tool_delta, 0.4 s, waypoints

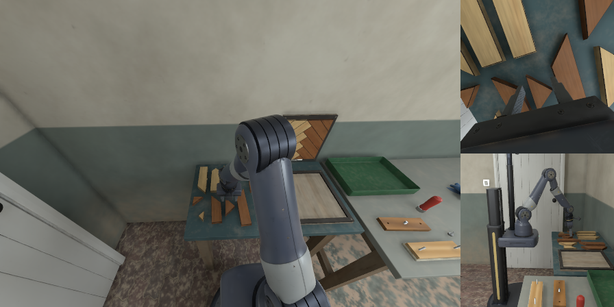R -4 688 435, 1 99 13, 100 -1 2, 56. Base. Camera 733, 0 66 75, 100 0 0

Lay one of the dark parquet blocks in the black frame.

R471504502501501501500 B500500500
